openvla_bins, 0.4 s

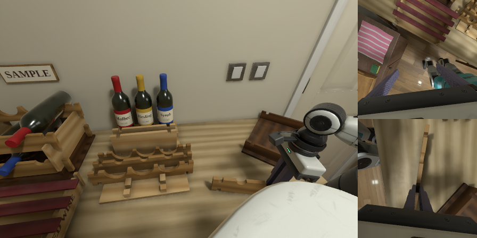R 300 210 484, -9 82 57, 10 -56 82, 12. L -390 186 -6, 0 83 56, 73 -38 56, 128. Base. Head -43 34. Camera 509, 0 -83 -56

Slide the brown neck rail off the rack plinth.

129 134 131 129 127 127 0 128 128 128 128 128 128 255 128 128 128 128 128
